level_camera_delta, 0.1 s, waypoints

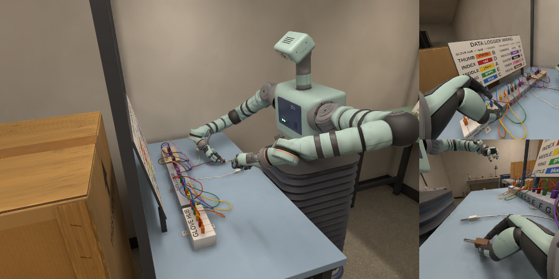R 26 695 1304, 76 64 -8, -11 0 -99, 3, tips 13 27 104, 13 48 105, 5 37 55. L 83 478 842, -18 77 61, 98 21 3, 16, tips 13 -19 105, 13 -60 105, 5 -36 62. Base. Camera 1535, -2 40 92, 100 5 0

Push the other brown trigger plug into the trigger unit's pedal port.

R500489500500500500497t503522491i505477489m500500499 L500499500500501500501t500501500i501500500m500500499 B501499500
